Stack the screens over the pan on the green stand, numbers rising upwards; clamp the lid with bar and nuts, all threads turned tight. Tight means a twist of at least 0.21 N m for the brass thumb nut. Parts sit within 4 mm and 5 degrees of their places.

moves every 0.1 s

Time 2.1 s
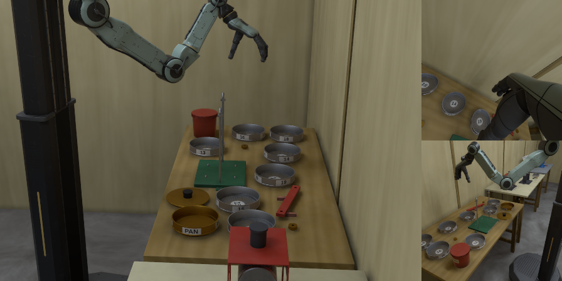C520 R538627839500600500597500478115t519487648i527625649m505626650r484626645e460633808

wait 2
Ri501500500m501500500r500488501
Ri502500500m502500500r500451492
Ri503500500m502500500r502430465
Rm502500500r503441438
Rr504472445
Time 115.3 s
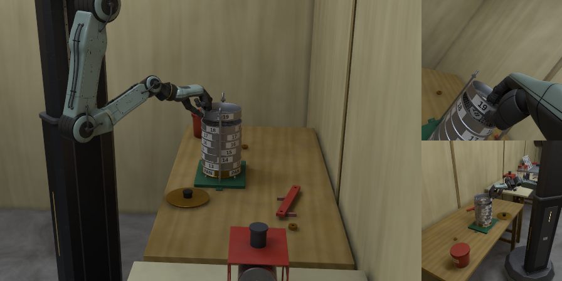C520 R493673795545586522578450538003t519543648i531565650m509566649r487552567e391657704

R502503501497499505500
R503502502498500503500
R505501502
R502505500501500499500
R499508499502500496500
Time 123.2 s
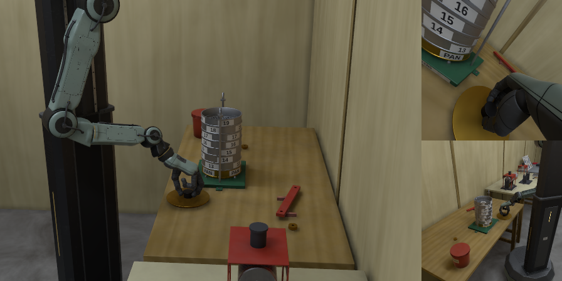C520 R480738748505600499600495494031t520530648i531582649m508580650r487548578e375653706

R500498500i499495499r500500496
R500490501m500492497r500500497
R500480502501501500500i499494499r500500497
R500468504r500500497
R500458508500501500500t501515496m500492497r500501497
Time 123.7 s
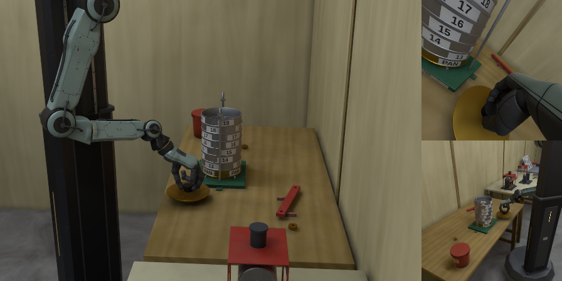C520 R480729749505600500600495493030t520531649i530581650m508580650r487548573e374653705

R500452513500502500500t501517496i499493499m500491497r500501497
R501451518500504500500t501518495i499493498m500490496r500501497
R501450521500505500500i499492498r500501497
R500450521499505500500r500501498
R498450520499506501500r500502499
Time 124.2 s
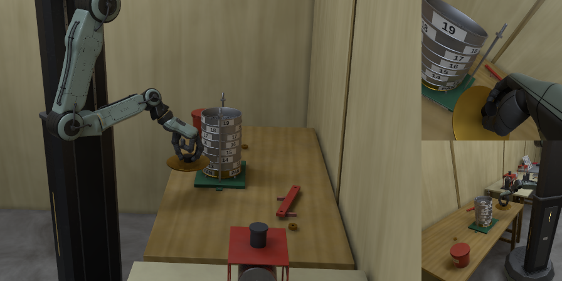C520 R480702758506600499599494486030t520531648i530581650m508580650r487550568e383654700

R497449519500506501500
R497449518500505500500
R498449518500504500500
R500450521500501501500
R502453526500497501500
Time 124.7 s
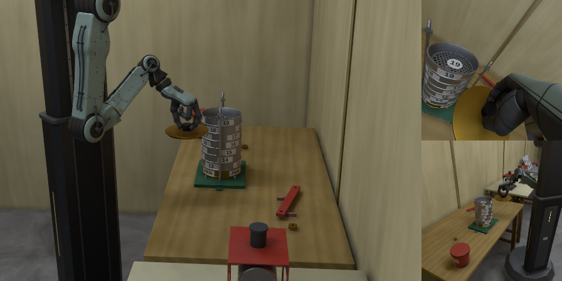C520 R478674769506600500597494478030t520531648i530581650m508580650r487552568e399660711

R507461533500492501500
R512470539499486501500
R517478542499483500500
R521485542500483500500
R527490539501485500500
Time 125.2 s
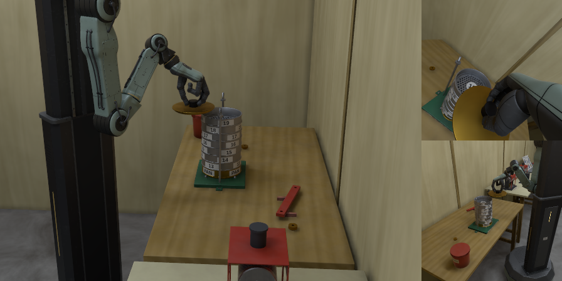C520 R485659790505600500600495503030t520531648i530581650m508580650r487552568e415661733

R532493534501488500500
R535500526501491499500
R536507519501492499500
R536512514501492500500
R533514509501493499500
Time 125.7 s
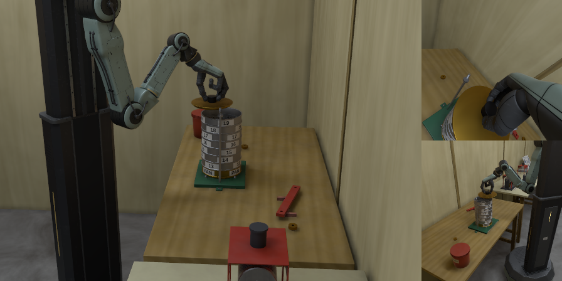C520 R504660804504600501598496522030t520531648i530581650m508580650r487552568e427658744

R525514506501495499500
R516512503501496499500
R508507501
hold
Rt500518496m499490497r500500499
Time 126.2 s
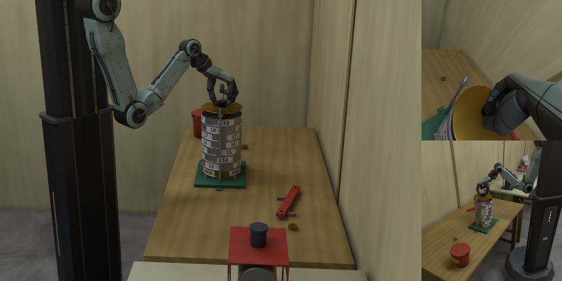C520 R512665805505600502596495528030t520531648i530581650m508580650r487552568e429658743

R500500500
hold
hold
R499503499499500504500
R498505498498500507500
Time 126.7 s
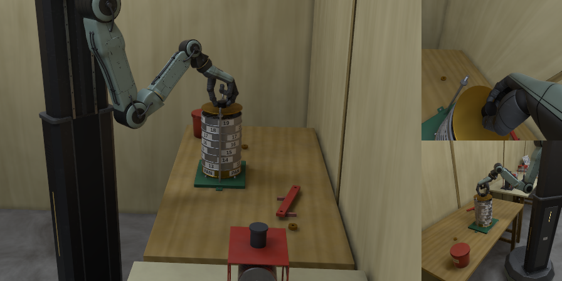C520 R512666805503600501596497528030t519531649i530581650m508580650r487552567e430658744

R500506499498500508500
R502506500498500507500
R504503501499500504500
R505501501
R501503501501500498500
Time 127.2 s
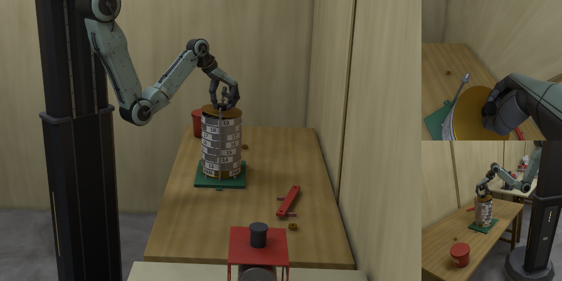C520 R513669805493600498596507528030t519531649i530581650m508580650r487552567e434656746

R498504500501500495500
R497504499501500494500
R497504499502500495500
R497505499501500496500
R498504499501500497500
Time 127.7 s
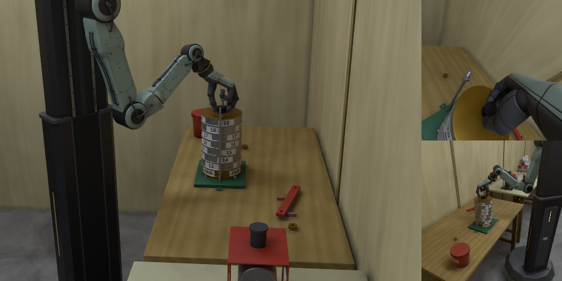C520 R512671805502600501596498528030t519531649i530581650m508580650r487552567e428658742

hold
R500502500500500500500
hold
R500502500
Rt500514497i500495499m500492498
Rt500505499i500498500m500497499
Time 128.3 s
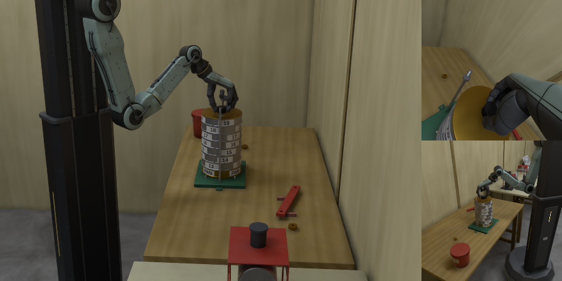C520 R512671805504600501596496528030t519531649i530581650m508580650r487552567e427659741

R500501500t500499500i500501500m500501500
R500500500
Rt500499500i500501500m500501500
Ri500501500m500501500
Rt500497500i500503500m500503500
Rt500493500i500507500m500508500r500499504
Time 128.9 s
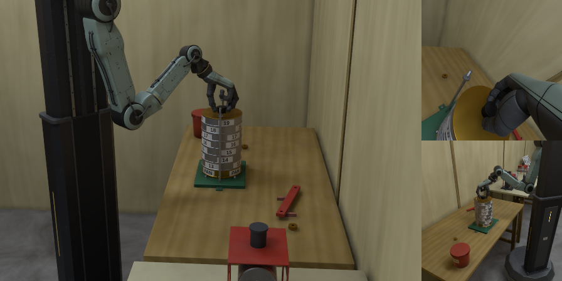C520 R512671805503600501596496528037t519528649i531584650m508584650r487552567e427659741

Rt500494500m500506500r500498506
Rt500497500i500503500r500499507
Rr500499507
R501493499500500499500r500499506
R503483497500501498500
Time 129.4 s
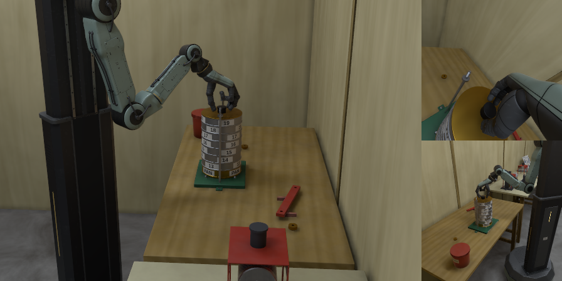C520 R512669805504600501596495528046t519523649i531589650m508589650r487549578e428658742

R508479492501502495500r500499503
R515484486503503491500
R520493481503505488500
R523502478503506486500
R526508475503507485500
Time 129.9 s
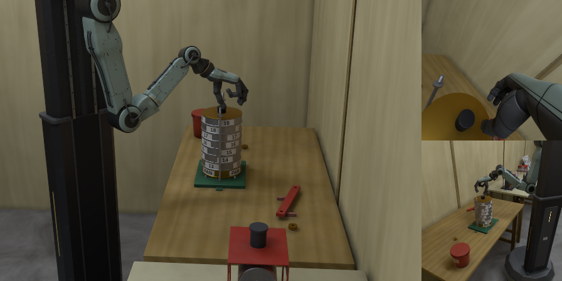C520 R523664796524597505595475519046t519523649i531589650m508589650r487548580e425660737

R529512474502508485500
R531513472502508486500
R532514471501508487500
R533515469500509490500
R536516467500509492500
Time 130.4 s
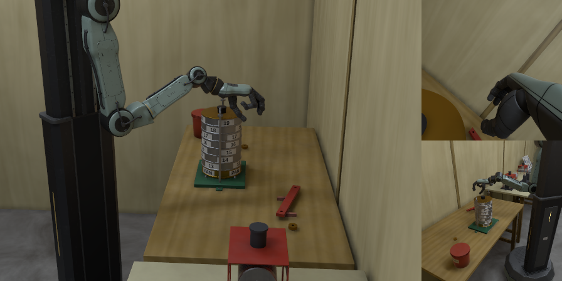C520 R542671780545589502589455503046t519523649i531589650m508589650r487548580e419661731

R538517466500509495500
R537520465500509499500
R535524465500509502500
R532529465500509504500
R527534466501508506500
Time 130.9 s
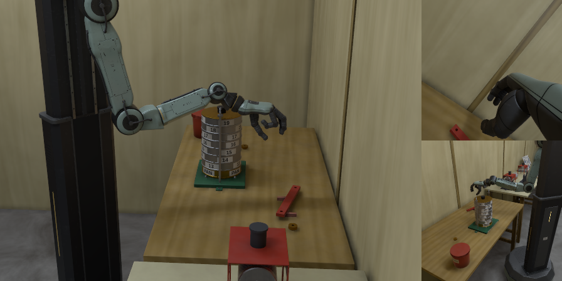C520 R561684760543590495589457489046t519523649i531589650m508589650r487548580e428660732

R523539468501507508500
R520542470501508510500
R518544472502508512500
R517545474503508514500
R516544476504508515500
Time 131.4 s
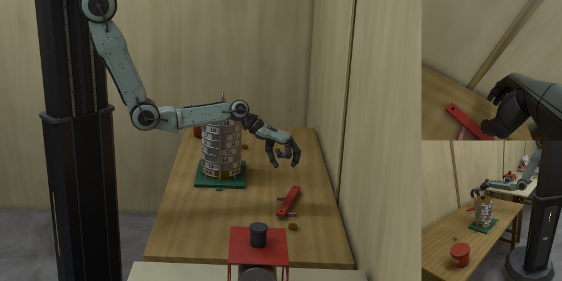C520 R571709745521598494594479474046t519523649i531589650m508589650r487548580e443656733

R514541479504507514500
R511539484503506511500
R508537488503505509500
R504529492502503505500
R502520497501501502500
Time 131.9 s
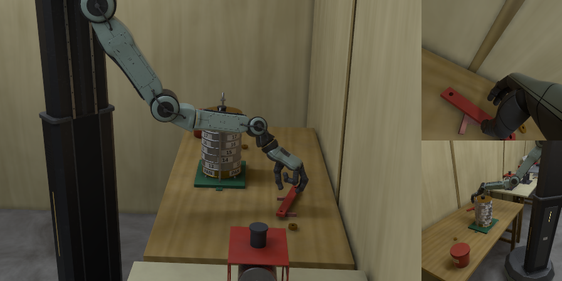C520 R575728738503600499594497465046t519523649i531589650m508589650r487548580e461647733

R500510499
R500503500
hold
hold
hold
hold
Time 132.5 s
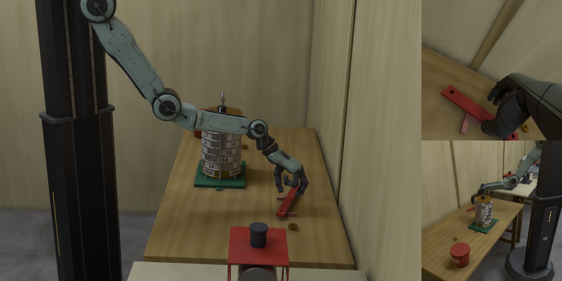C520 R575730738503600499594497465046t519523649i531589650m508589650r487548580e462646733

R500508500500501500500
R500515500
R500517500
R500516500
R500512500
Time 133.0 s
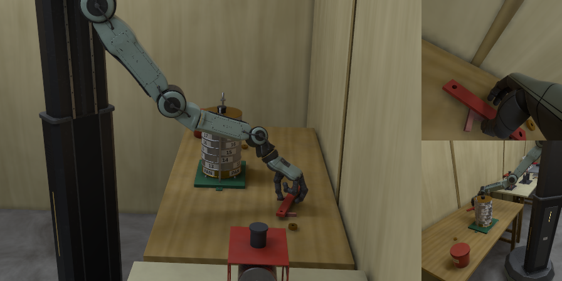C520 R575738738503600499593497464046t519523649i531589650m508589650r487548580e467644734

R499508500
hold
hold
R500500500
hold
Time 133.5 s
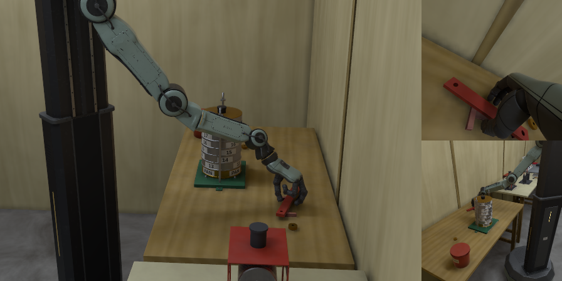C520 R575739738503600499593497464046t519523649i531589650m508589650r487548580e468643734

Rt501502500i500499500m500498500
Rt501506500i500496500m500494500
Ri500496500
Rt500505500i500496500m500494500
Rt500504500i500496500m500494500
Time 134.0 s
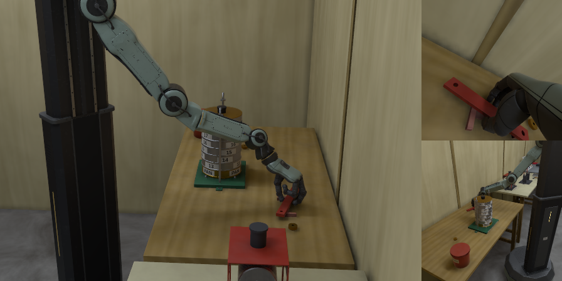C520 R575739738503600499593497464034t520529649i531584650m508582650r487548580e468643734

Rt500504500i500496500m500494500
Rt500505500i500496500m500494500
Rt500505499i500496500m500499499
Rt500500499i500496500
Ri500496500m500500499
